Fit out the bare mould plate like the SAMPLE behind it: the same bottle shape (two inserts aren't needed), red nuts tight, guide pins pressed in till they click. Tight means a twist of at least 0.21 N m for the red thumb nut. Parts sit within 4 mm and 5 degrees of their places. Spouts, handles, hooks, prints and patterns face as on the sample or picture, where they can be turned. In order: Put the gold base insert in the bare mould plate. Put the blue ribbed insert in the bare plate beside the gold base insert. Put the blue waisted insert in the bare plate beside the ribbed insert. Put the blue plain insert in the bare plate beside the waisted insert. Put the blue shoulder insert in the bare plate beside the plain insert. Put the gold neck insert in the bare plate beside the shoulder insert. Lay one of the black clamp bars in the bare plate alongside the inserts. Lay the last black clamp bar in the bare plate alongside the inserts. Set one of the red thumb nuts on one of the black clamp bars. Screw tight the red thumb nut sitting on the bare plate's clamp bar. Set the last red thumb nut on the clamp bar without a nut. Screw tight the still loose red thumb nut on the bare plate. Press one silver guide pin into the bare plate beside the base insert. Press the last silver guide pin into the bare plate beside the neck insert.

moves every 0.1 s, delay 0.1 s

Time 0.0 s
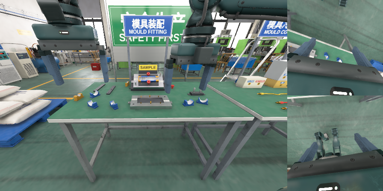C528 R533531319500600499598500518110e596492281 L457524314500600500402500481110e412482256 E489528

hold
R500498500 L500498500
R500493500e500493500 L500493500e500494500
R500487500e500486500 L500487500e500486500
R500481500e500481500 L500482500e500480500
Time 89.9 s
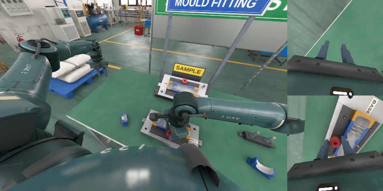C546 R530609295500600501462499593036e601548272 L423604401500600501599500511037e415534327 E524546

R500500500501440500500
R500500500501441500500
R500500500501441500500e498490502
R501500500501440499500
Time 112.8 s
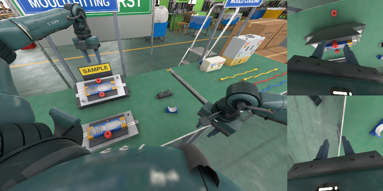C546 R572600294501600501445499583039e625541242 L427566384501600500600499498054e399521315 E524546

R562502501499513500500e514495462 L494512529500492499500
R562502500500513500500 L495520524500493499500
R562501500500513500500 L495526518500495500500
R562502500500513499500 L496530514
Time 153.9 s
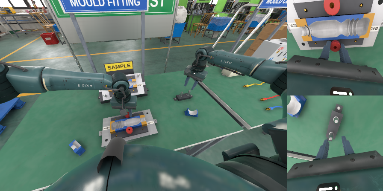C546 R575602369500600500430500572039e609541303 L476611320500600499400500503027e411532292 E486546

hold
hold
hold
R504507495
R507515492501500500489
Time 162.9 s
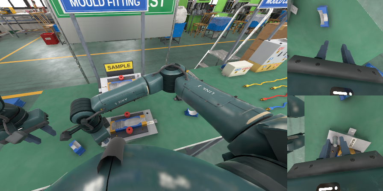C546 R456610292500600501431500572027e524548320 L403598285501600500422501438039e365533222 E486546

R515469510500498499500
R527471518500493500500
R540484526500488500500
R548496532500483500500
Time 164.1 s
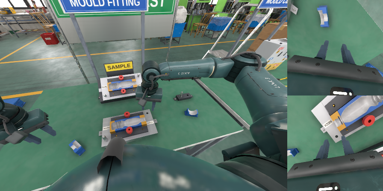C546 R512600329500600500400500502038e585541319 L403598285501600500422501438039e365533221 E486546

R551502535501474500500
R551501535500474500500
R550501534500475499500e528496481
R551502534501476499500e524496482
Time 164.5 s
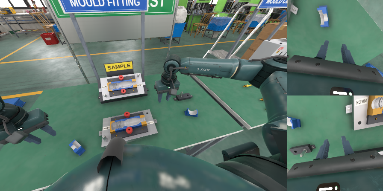C546 R534601343500600500406500465038e600540310 L403598285501600500422501438039e365533222 E486546

R551502535501477500500e519499484
R549501533501479500500e515499487
R546501530501482499500
R539501526501486499500
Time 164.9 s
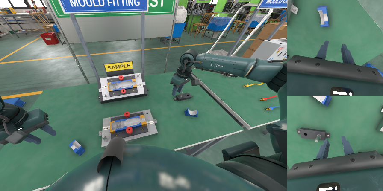C546 R555602357500600500421500438038e607539304 L403598286501600500422501438039e365533222 E486546

R529501520500490500500
R519501513500493500500
R509500506
hold
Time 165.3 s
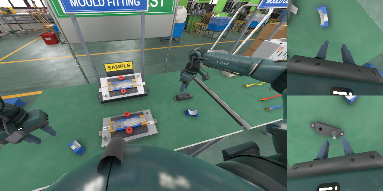C546 R564602363499600500428499430038e608540303 L403598285501600500422501438039e365533222 E486546

hold
hold
hold
R499509500501500499500
R499518501501500499490
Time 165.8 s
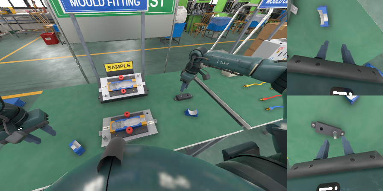C546 R564603363500600500428500430038e608540304 L403598286501600500422501438039e365533222 E486546

R499523501
R500523501
R500519500
R500513500500500499472
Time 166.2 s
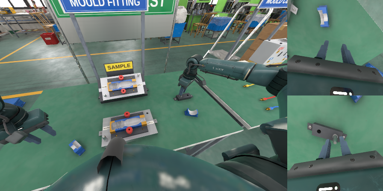C546 R564612363501600501428501430028e607543304 L403598285501600500422501438039e365533222 E486546

R500506500
hold
hold
hold
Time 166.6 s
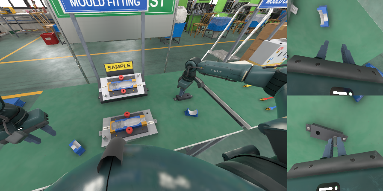C546 R564614363502600501428502430013e607544305 L403598286501600500422501438039e365533222 E486546

hold
R500492500
R497483498
R487479492500498500500
R474480485500495501500
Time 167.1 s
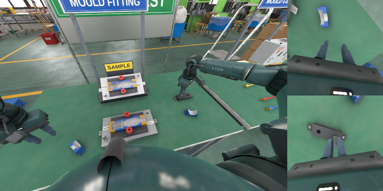C546 R562608362502600501429502430013e607542304 L403598285501600500422501438039e365533222 E486546

R463487479500492500500
R456494475500490500500e487496512
R453498473499488500500e484497514
R453499472499487500500e482498515
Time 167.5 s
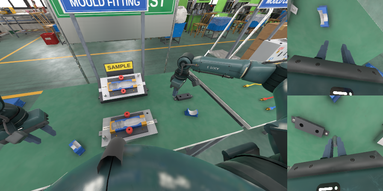C546 R544605352502600501440502420013e603540308 L403598285501600500422501438039e365533222 E486546

R453499472499486500500
R453498473499486500500
R453498473500487500500
R453499473500488500500
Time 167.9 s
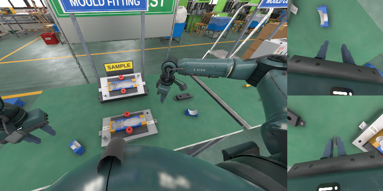C546 R523604340502600501458502409013e592540316 L403598286501600500422501438039e365533222 E486546

R458499475499489500500
R464499478499491500500
R474501484500494501500
R483503490500497501500
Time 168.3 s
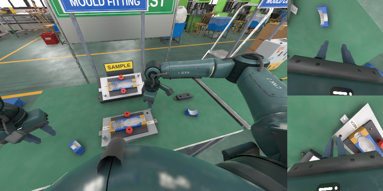C546 R508604331502600501470501405013e580541321 L403598286501600500422501438039e365533222 E486546

R492502496
R497501499
hold
hold
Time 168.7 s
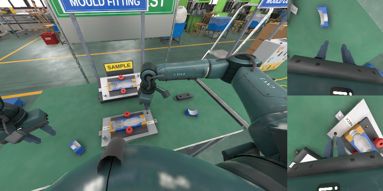C546 R505605330502600500471501404013e578542322 L403598286501600500422501438039e365533222 E486546

R501504500500499500500
R502508499
R503509499
R502508499
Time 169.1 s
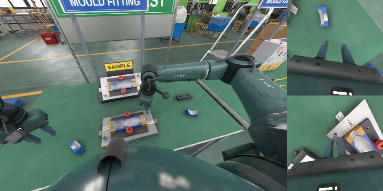C546 R506607330502600500472501404013e578543322 L403598285501600500422501438039e365533221 E486546

R501506500
R500505500
R500505500
R500505500
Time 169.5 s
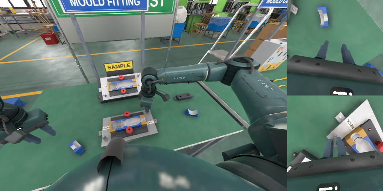C546 R506610330501600501472501404013e579545322 L403598286501600500422501438039e365533222 E486546

hold
hold
hold
R500504500
R500507500
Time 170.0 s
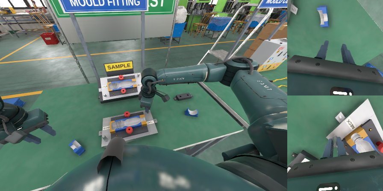C546 R506610330501600500472501404013e578545322 L403598286501600500422501438039e365533222 E486546

R501509500
R501511500
R501513500e499503500
R501513500e499503500
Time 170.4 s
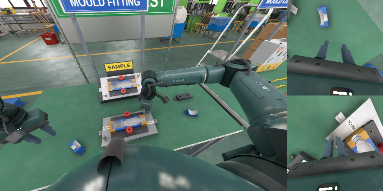C546 R506613330501600501472501404013e578546322 L403598286501600500422501438039e365533222 E486546

R501513500e498504500
hold
hold
hold
R501510500
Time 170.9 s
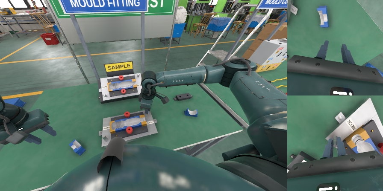C546 R506613330501600501472501404013e578546322 L403598286501600500422501438039e365533222 E486546

R501506500
R501502500
R501499500
R500498500
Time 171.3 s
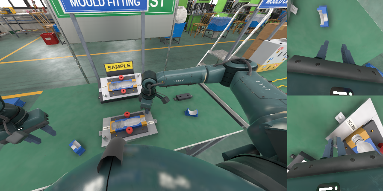C546 R506613330501600501472501404013e578546322 L403598285501600500422501438039e365533222 E486546

hold
hold
R501498500500500500514
hold
hold
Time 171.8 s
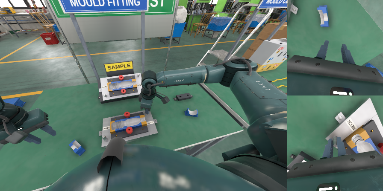C546 R506612330501600501472501404023e579545322 L403598286501600500422501438039e365533222 E486546

R500500500
R499496500
R500489500
R502480501
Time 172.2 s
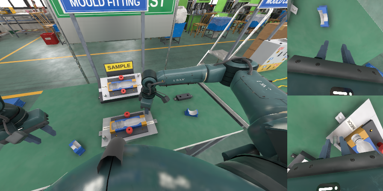C546 R506610330501600501472501404027e579544322 L403598285501600500422501438039e365533222 E486546

R507471502
R516468505
R530471507
R537477509
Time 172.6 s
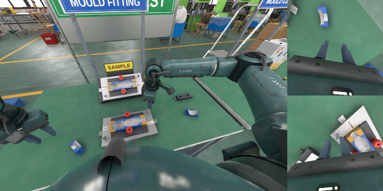C546 R514597331501600501472501404027e586539319 L403598285501600500422501438039e365533222 E486546

R537484510
R530490509500500499500
R522494506
R513497503
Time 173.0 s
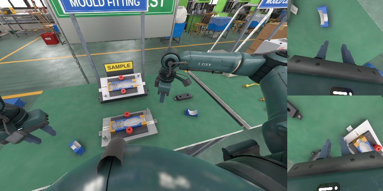C546 R527592335501600500472501404027e597537313 L403598285501600500422501438039e365533222 E486546

hold
hold
hold
R500500501
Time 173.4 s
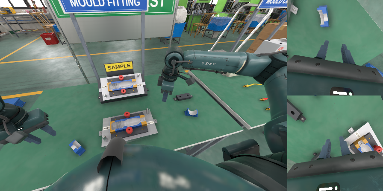C546 R528592335502600500472501404027e598537312 L403598285501600500422501438039e365533222 E486546

hold
R500500500
hold
hold
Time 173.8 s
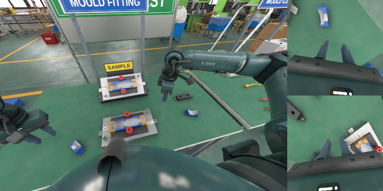C546 R528592335502600500472501404027e598537312 L403598285501600500422501438039e365533222 E486546

hold
hold
hold
hold
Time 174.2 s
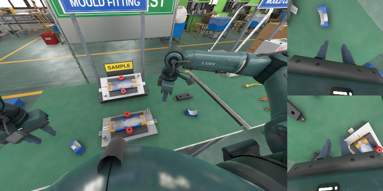C546 R528592335502600500472501404027e598537312 L403598286501600500422501438039e365533222 E486546

done
